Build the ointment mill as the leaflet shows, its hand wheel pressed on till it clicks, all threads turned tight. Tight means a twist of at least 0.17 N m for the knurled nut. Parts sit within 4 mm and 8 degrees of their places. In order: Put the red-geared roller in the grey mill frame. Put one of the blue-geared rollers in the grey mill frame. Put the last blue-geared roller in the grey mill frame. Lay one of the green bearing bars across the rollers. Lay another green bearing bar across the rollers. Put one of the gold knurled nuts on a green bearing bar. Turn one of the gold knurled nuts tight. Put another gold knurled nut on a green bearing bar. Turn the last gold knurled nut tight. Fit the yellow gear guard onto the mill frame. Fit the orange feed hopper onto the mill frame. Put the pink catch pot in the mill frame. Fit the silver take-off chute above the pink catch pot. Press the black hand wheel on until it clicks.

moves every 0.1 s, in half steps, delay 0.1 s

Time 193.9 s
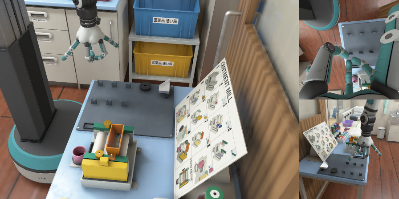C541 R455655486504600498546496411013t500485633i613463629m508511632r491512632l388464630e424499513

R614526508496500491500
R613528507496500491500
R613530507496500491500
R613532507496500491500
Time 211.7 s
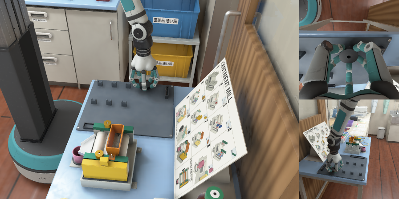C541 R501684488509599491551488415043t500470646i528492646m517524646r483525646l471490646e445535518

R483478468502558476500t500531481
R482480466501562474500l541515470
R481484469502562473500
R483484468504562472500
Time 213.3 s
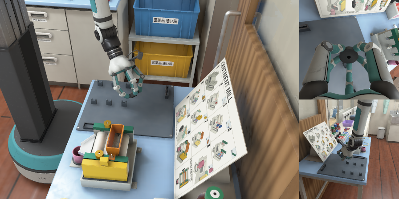C541 R487673455541571442409531473043t500470646i528492646m517524646r483525646l471490646e439532508

R481496459481556465500
R483496458478556464500
R483498458477554463500
R485500456473552461500
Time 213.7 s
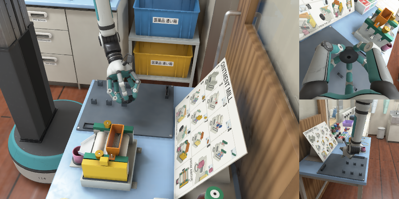C541 R483672445528551419416554505043t500470646i528492646m517524646r483525646l471490646e443543511

R485502456470550460500
R486504455470548460500i458510470l540516470
R487508457470544460500
R490512460470538460500
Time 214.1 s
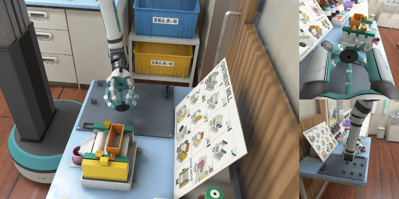C541 R479672434507527404440578518043t500470646i528492646m517523646r483525646l471491646e444562513

R492514466475530464500
R493514470480524470500
R494512469487514482500
R494508469494506492500m475464469r523464470
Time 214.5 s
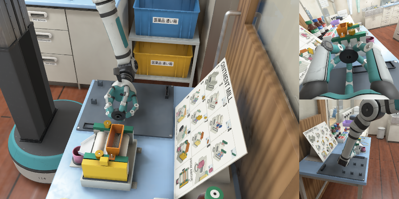C541 R477675427490511401465593513043t500470646i528492646m517523646r483525646l471491646e440580515

R497502480
hold
hold
hold
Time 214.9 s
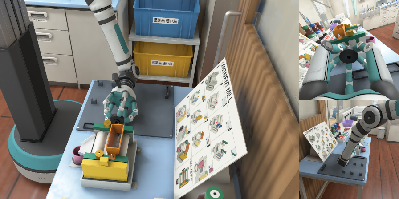C541 R477676423489510401467593513043t500470646i528492646m517523646r483525646l471491646e439583514

hold
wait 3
R496498495497500500500
R496498488496498501500
R496500485
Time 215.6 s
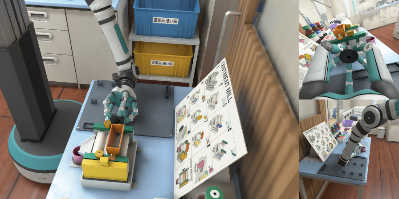C541 R477675423489509401467593512043t500470646i528492646m517523646r483525646l471491646e438583514

R496498485
R496498485499500498500
R496498485
R496498485
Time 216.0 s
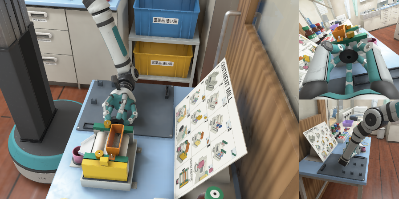C541 R477676419490508401466594510043t500470646i528492646m517523646r483525646l471491646e437585513

R496496485
R498496487
R498498487
R498498487
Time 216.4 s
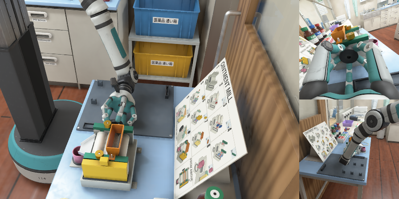C541 R476676416490507401467594510043t500470646i528492646m517523646r483525646l471491646e435588512

R497496490
R498496491i458509470r522463470
hold
hold
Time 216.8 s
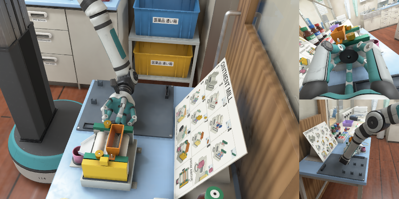C541 R476676415490507401466594510043t500470646i528491646m517523646r483525646l471491646e434589512

R498496497
R498496501
R499496506
R500496510
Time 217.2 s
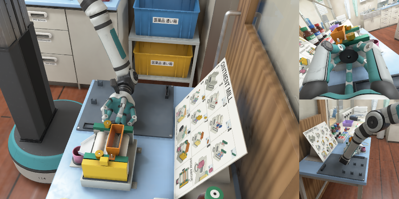C541 R476676415490507401467594510043t500470646i528491646m517523646r482525646l471491646e434588512

R498496511
R497496510
hold
hold
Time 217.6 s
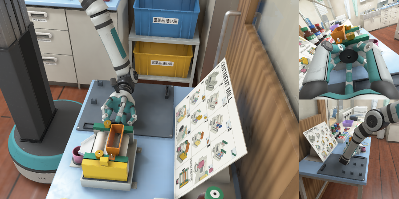C541 R476676416490507401467594510043t500470646i528491646m517523646r482525646l471491646e435587512

R497496502
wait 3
R499498506t500527485i463509476m478468475r520468476l536514475
R500498507t500512495i483503492m490485492r509485492l517507492
Rt500499500i499500500m500500501r500500501l500500501
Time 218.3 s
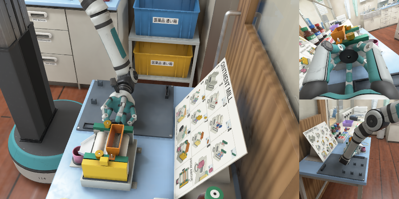C541 R476676416490507401467594510043t500470646i528491646m517523646r482525646l471491646e435587512

Ri501500500m500501500r499500500l499500500
Rr499500500
R499496508t500500499i500500499m500500499r500500499l500500499
R501496527t500498499i501499499m501500499r499500499l499500499
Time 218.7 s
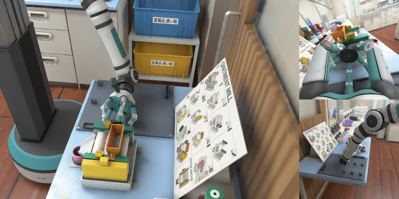C541 R476676416490507401467594510049t500468646i530491647m518526647r481527647l468490647e435587512

R503496548502500499500t500495500i505498500m503504499r498503499l496499500
R503488553509500498500t500495501i506497500m504505500
R502476546519500498500t500497501i504498500r498503500
R502466539526500498500i502499500
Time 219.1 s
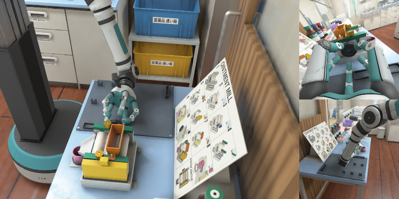C541 R477674426491512401467593514056t500463646i535489646m521529646r479529646l465489646e441575514

R500460533530502497500
R499454528535502496500
R499450526538502497500
R499444521538500497500
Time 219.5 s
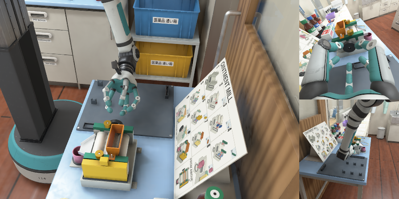C541 R478667433491534407469588535058t500463646i535489646m522530646r478530646l465489646e445550514

R499440518535500496500
R498442514528502497500
R499450508520502497500
R498470504512500499500
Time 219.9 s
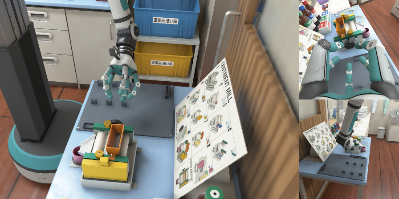C541 R478656436492555417471579554058t500463646i535489646m522530646r478530646l465489646e442529514

R498488501
hold
hold
hold
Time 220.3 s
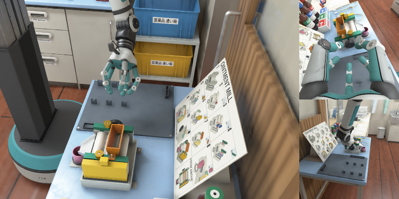C541 R478653437492558419471577557058t500463646i535489646m522530646r478530646l465489646e441528514

hold
hold
R497498500
hold
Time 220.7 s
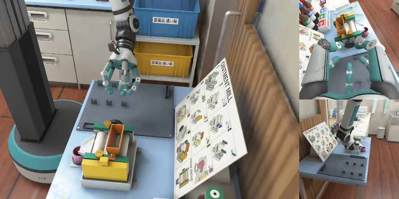C541 R478653437492557419471577557058t500463646i535489646m522530646r478530646l465489646e441528514

hold
hold
hold
hold
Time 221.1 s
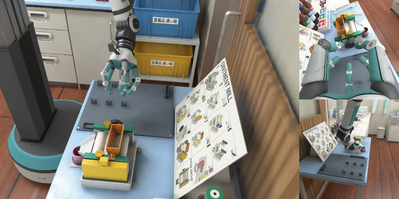C541 R478653437492557418471577557058t500463646i535489646m522530646r478530646l465489646e441528514

done
